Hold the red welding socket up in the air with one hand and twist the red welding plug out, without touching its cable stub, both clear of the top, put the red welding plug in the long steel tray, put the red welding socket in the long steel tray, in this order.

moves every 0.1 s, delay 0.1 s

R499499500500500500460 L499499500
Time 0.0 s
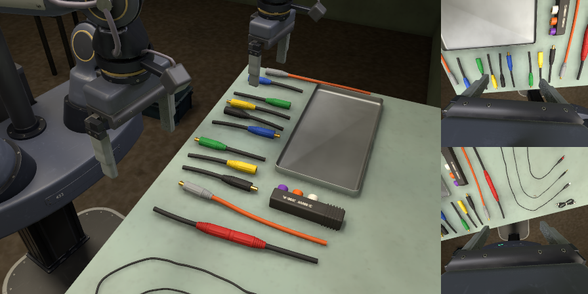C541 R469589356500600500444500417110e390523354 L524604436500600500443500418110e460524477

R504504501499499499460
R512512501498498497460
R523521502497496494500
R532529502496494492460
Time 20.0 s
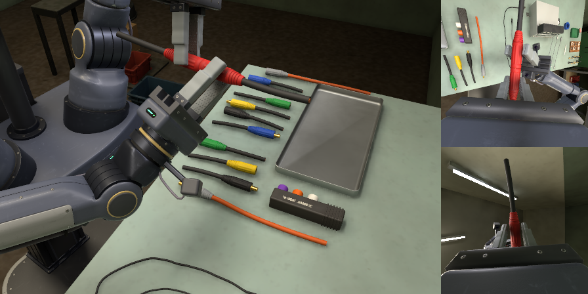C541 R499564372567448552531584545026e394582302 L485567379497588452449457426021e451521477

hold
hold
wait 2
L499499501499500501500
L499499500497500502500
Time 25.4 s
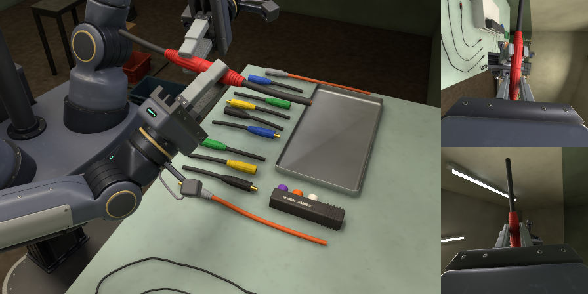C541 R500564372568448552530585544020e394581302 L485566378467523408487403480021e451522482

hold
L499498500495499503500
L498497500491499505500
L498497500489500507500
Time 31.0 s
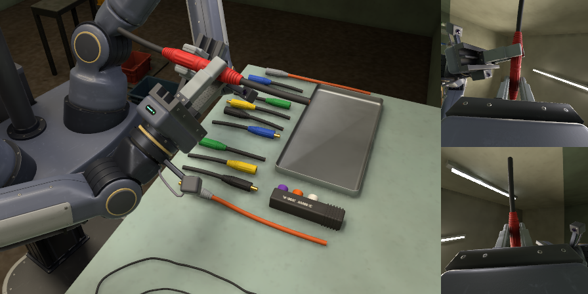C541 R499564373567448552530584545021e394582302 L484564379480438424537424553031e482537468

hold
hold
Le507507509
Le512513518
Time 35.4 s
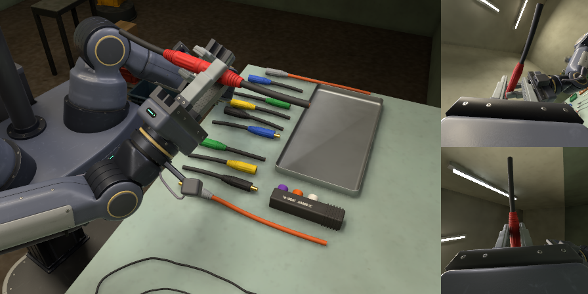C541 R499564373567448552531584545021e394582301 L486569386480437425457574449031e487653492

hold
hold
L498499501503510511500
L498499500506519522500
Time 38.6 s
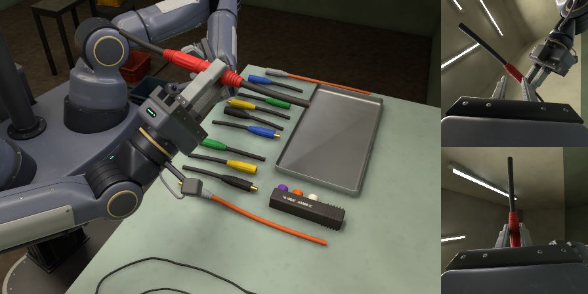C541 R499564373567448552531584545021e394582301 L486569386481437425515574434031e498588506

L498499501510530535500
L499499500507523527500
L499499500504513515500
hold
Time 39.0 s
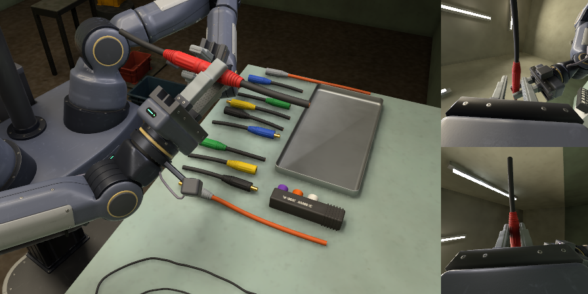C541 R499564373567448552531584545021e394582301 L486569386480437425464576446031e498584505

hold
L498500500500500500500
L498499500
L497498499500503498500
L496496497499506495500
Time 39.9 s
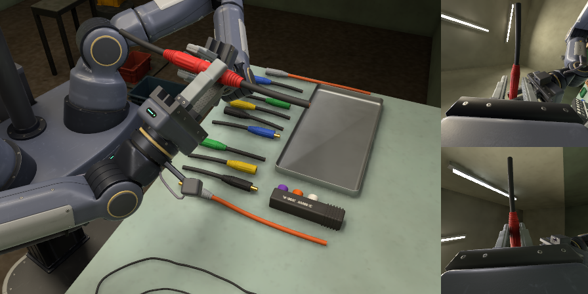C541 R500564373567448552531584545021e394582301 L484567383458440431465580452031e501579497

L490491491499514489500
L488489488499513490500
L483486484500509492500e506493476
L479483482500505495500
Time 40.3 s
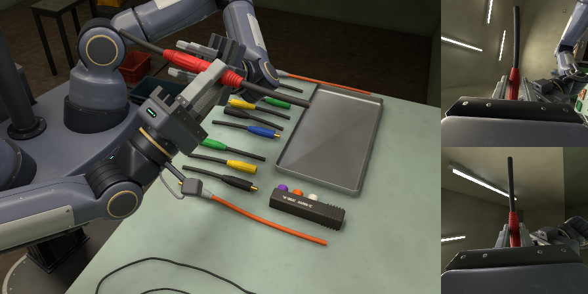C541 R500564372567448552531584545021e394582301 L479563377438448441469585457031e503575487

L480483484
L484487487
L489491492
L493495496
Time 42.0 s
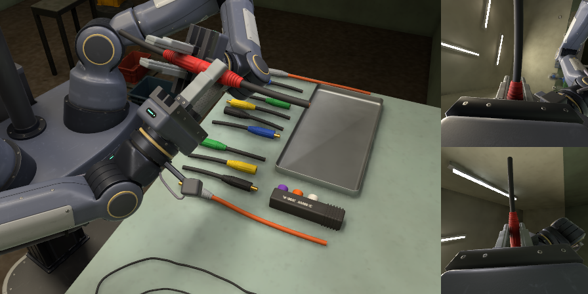C541 R499564372567448552531584545021e394582301 L472557371437448442469585457021e504572482

hold
hold
R501498502499500500500
R506495506498499500500
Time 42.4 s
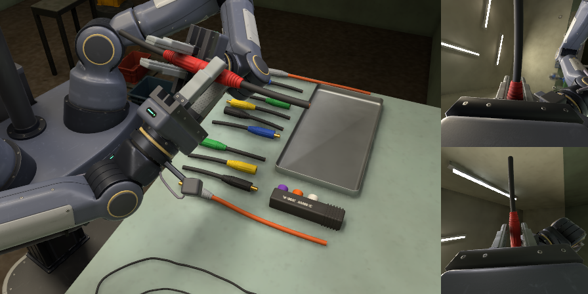C541 R500564373567448552531584544030e394582302 L472557371437448442469585458021e504572482

R511491510497498501500
R516488514495498502500
R517488515495498502500
R514490513497498501500
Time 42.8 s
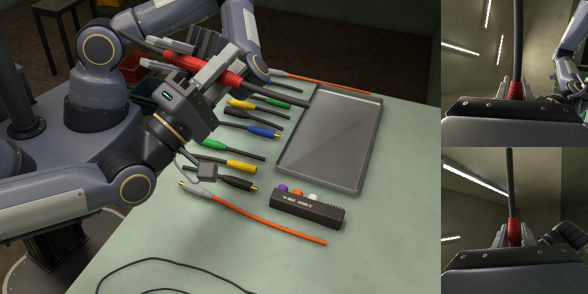C541 R506560378567452557528587540030e400577305 L472557371437448442469585457021e504572482

R509493509
R505494506
R502496503
R500498502499500500500
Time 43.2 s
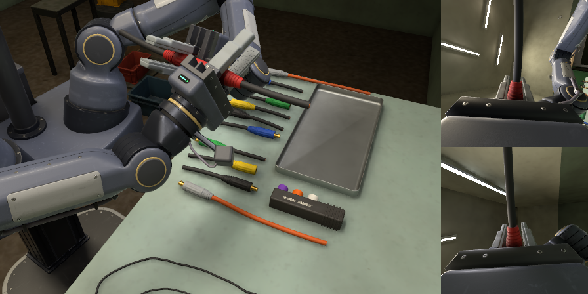C541 R509558381566453558527588540030e403575307 L472557371437448442469585457021e504572482

hold
R499499501500500500470
hold
hold
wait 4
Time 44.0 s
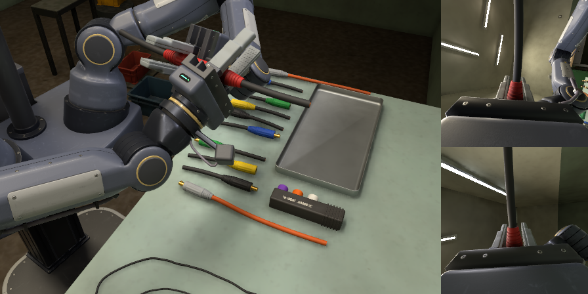C541 R509558381566453559527588539029e403575307 L472557371437448442470585457021e504572482

hold
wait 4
R500498501 L498499499
R501498502501500499500 L497498498499500501500
R501498504 L496498498498500501500
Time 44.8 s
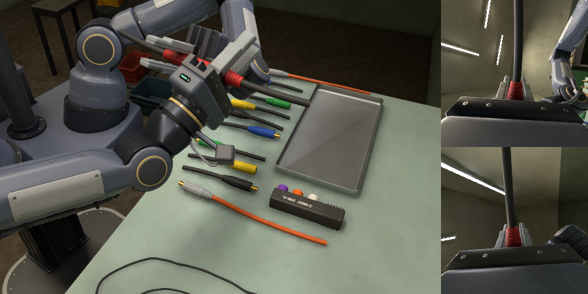C541 R509558381566453559527588539020e404575307 L472557371437449442470585457021e504572482

R502498505502501498500 L495497497497501502500
R502497505503502498500 L494497496
R503497505503502498500 L494496496497502502500
R503496506503503497500 L493496496497502503500
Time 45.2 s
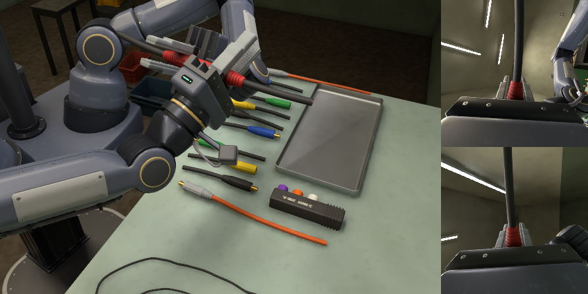C541 R510558381564452559527587542021e405576307 L472557370438447442470584455021e505573481

L493496496497502503500
R503496506503503496500 L492496496496503503500
L492495496496503503500
R503496505503504496500 L493495497496503503500
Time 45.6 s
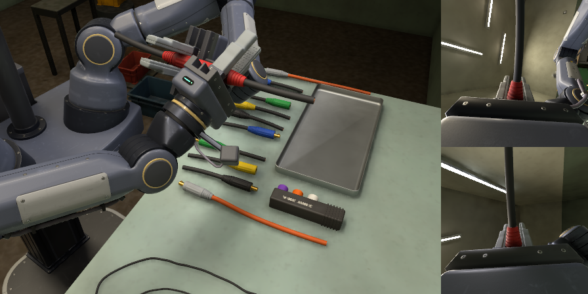C541 R510557381563449559527585544021e406578307 L472557370440444443469582453021e505575481

R502495505503504496500 L493495497496503504500
R502495505504504495500 L493495497
R502495505504504495500 L493495497496503504500
R502496505503504495500
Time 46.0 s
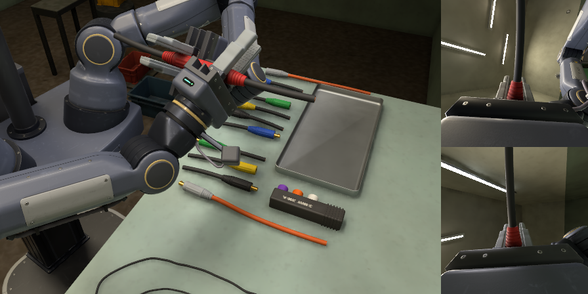C541 R510557381563447557528584547021e406580307 L473556370440442444468581451021e506577480

R502496504503504495500 L493496497496503504500
R502496504503504495500 L494495497496503504500
R502496504503504496500 L494495497496503504500
R502496505503504496500 L494495498496503504500
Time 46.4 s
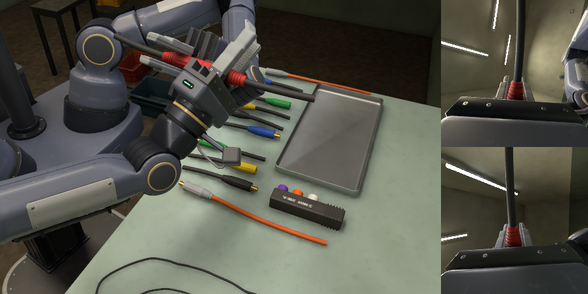C541 R510556381562444555530582549021e407581307 L473555371441440446466579448021e507578479

R501496505503504495500 L494496498496503504500
R502496505 L494496497497503504500
hold
hold
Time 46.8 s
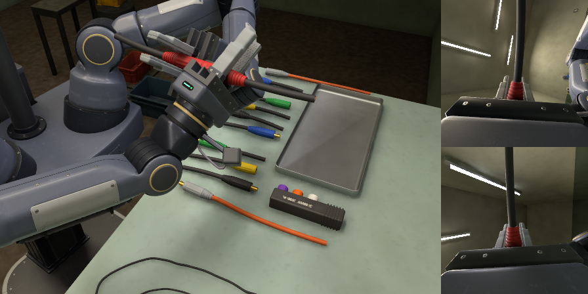C541 R509556380561442554531580550021e408582307 L473555371442437448465577446021e507580479

L493497497
hold
R501497504 L494498498499503503500
R500497502500503498500 L495498500500503502500
R499497501 L497498501
R498497499 L498499502500502502500
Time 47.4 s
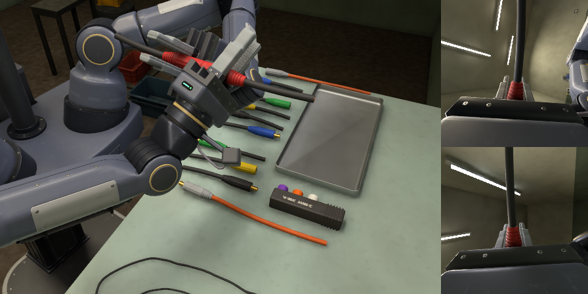C541 R509556380562442553533580550021e407582307 L473555371441438448465577447021e507579479

R498498499500501499500 L499499502500501501500
R498498498500501499500 L500499502
L500499501500500501500
R498499499500500500510
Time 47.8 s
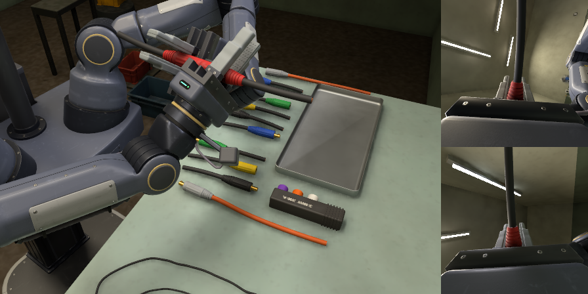C541 R509556380562442552534580548021e407583307 L473555372441437449463577448021e507579479

hold
hold
L499500501
R498500500
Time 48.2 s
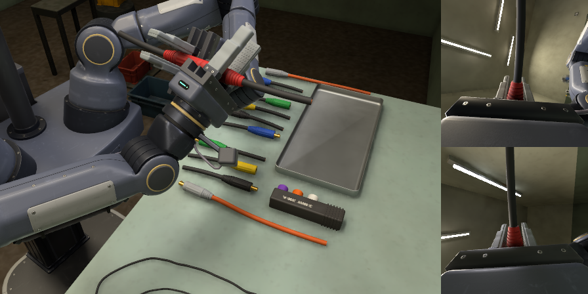C541 R509556380562442552534580549031e407583306 L473555372442437449463577448021e507579479

R493505496
R487511491499499501500
R485513491494499503500
R487512493489498506500
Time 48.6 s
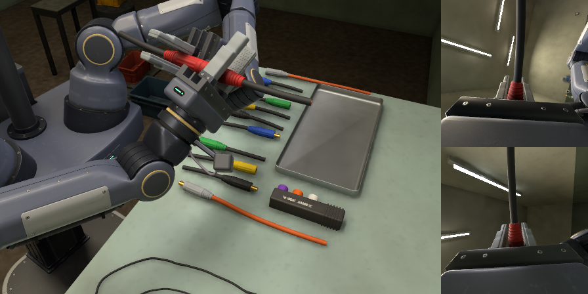C541 R506559377563443554533582548031e402581304 L473555372442437449463577448021e507580479

R489512495485498509500
R489510495484497510500
R488508494483497511500
R490506495484497510500
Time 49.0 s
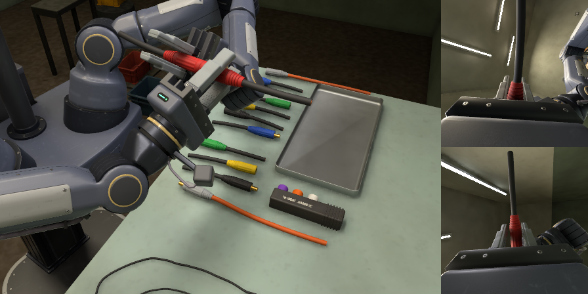C541 R501564374566464566520593530031e390564307 L473555372442437449463577448021e507580479

R493504497484498511500
R497502500485499511500
R499500501485500511500
R499501501484500511500
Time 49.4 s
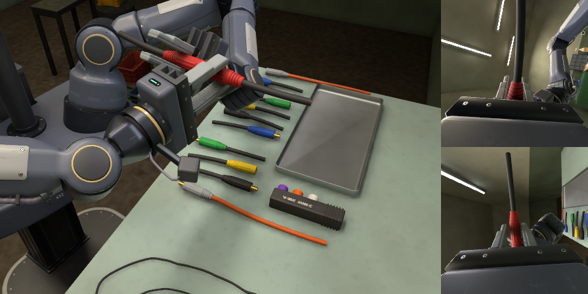C541 R499566373568491573504600508031e385547317 L473555372442437449463577448021e507580479

R499501501484500511500
R499501501484500511500
R499501501484500511500
R499501500484500512500
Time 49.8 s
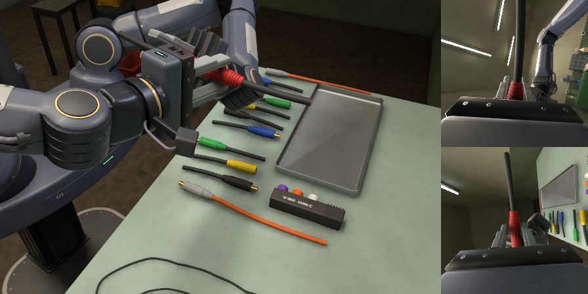C541 R499566373567519571489598484031e383535329 L473555372442437449463577448021e507580479

R498501500485500512500
R498500499484500511500
R499501499484500511500
R499501500484500511500
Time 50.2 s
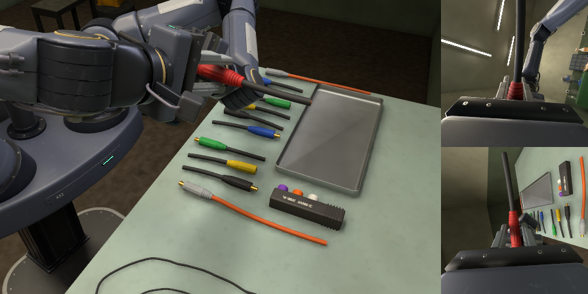C541 R499567373562546564473589462031e385529338 L473555372442437449463577448021e507580479

R498501500485500511500
R498500500484500512500
R498501500484500512500
R498501500485500511500
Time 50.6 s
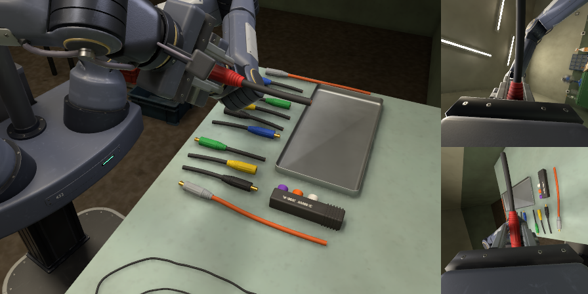C541 R499567372552569551460572444031e390527344 L473555372442437449463577448021e507580479

R498500499487500509500
R498500499490500507500
R499500500494500504500
hold
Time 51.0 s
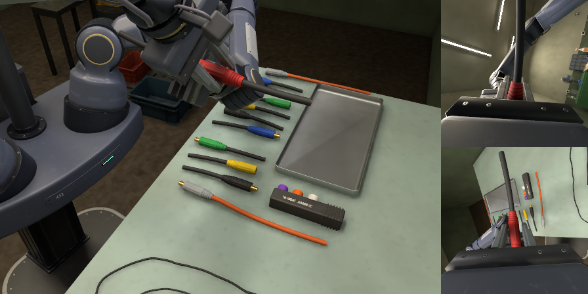C541 R498568372543582537452556433031e395527349 L473555372442437449463577448021e507580479

hold
hold
hold
R498500500
L499498500
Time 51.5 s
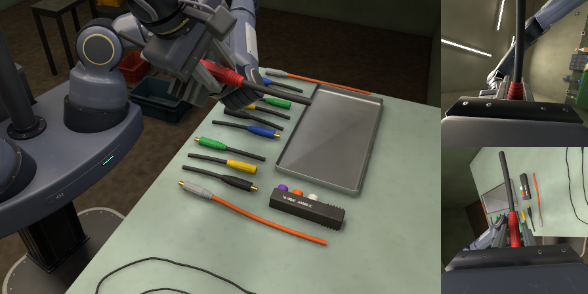C541 R498568372542583537452555432031e395527349 L473555372442437449463577448021e507579479

hold
R498499500
hold
hold
R499499500
R499499500500500500469
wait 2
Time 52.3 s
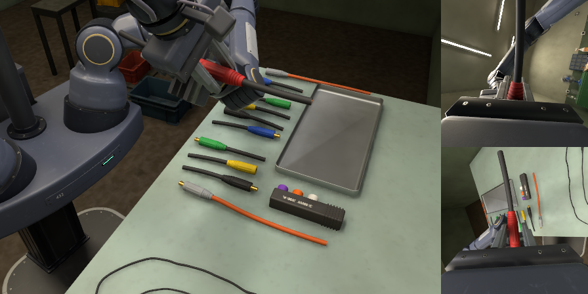C541 R498568372542583537452555432031e395527348 L473555372442437449463577448021e507579479

hold
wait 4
L499499500500500499510
L498499500500500499507
hold
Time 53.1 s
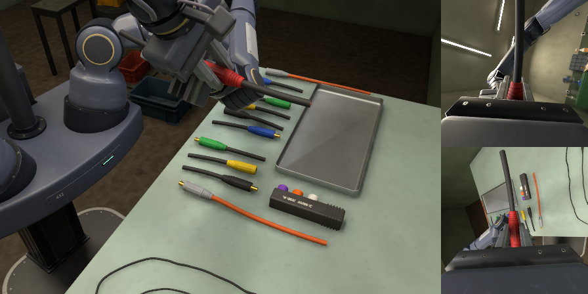C541 R498568372543583537451555432020e395527349 L473555372442437449462577448021e507579479

hold
hold
hold
L498500500501501498500
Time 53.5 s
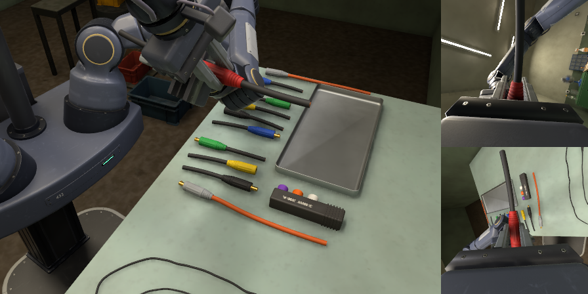C541 R498568372542583537451555432020e395527348 L473555372442437449463577448028e507579479

L498501500503502496500
L498503500505503494500
L497505501506505491500
L496506500507506490500
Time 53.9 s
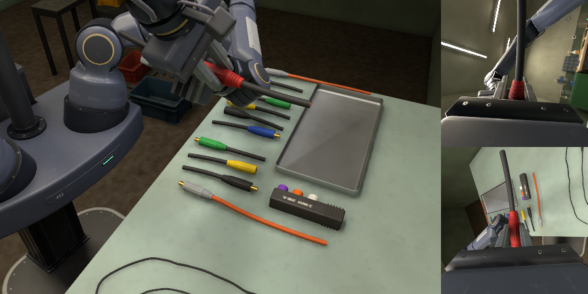C541 R498568372542583537451555432020e395527349 L473556372434445448467583455028e505574480

L496507500508507489500
L496506500508506490500
L497504500506504493500
L498501500503502496500
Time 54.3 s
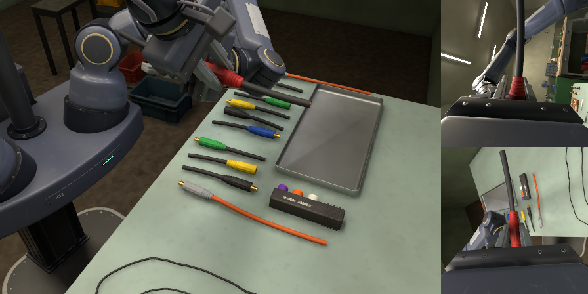C541 R498568372542583537452555432020e395527348 L472559372424460449475591466028e503567478

L498500500501501498500
hold
hold
L498499500500500499472
hold
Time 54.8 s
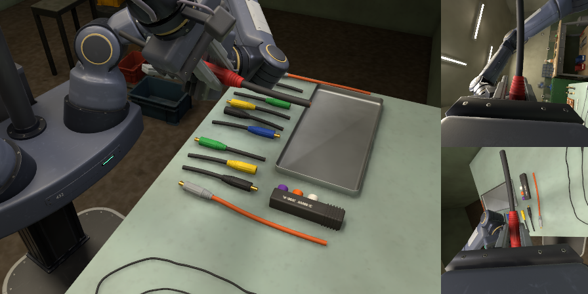C541 R498568372542583537452555432020e395527348 L472559372423462449476592468028e502566478

hold
hold
hold
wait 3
R499501501 L499498499499501500500
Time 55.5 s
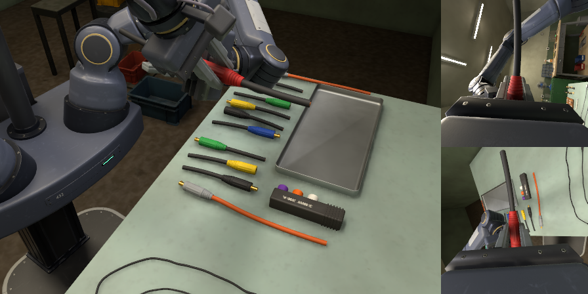C541 R498568372542583537451555432020e395527349 L472559372423462449476592468021e502566478

R499501502500500499500 L498497498499501501500
R499502504 L498497497498500501500
R499502506501500498500 L498496497497500501500
R500502507502500498500 L498495497496501502500e506512494
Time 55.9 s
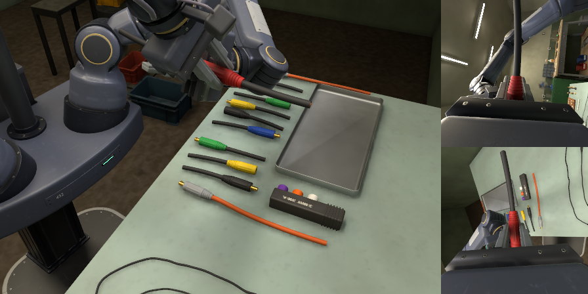C541 R498568372543583537452555432021e395527349 L472559372424460449475591466021e503567477

R499502508 L498495497496501502500
R499502508503500499500 L498495498495502502500
R499502508504500498500 L498495498495502502500
L498495498495502502500
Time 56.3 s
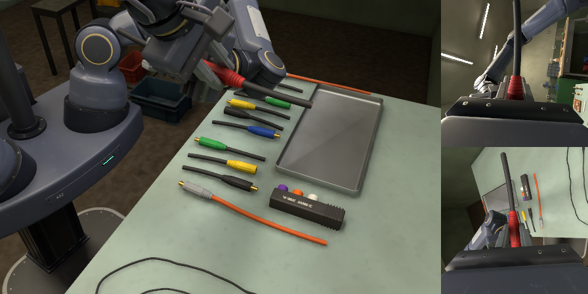C541 R499568372544581538453557433021e394527348 L472558372426455450472588462021e504571477

L498495499494502502500
R499501508503500498500 L498495499494502501500
R499501508504500498500 L498496499494502501500
R498501508504499498500 L497495499494502502500
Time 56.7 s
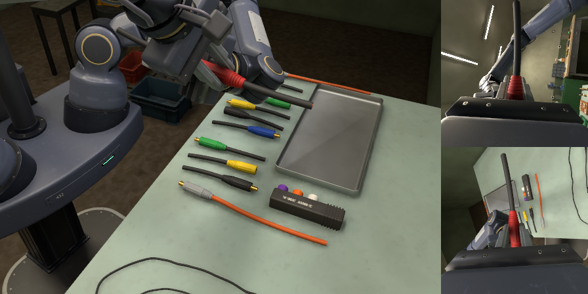C541 R499568372546580539453559434021e393527348 L472557372428450452469585458021e505573477

R498501508504499499500 L498495499494502502500
R499500507504499499500 L498496499494502502500
R499501507504500499500 L498496499494503502500
R499500507504500498500 L498496499495503502500
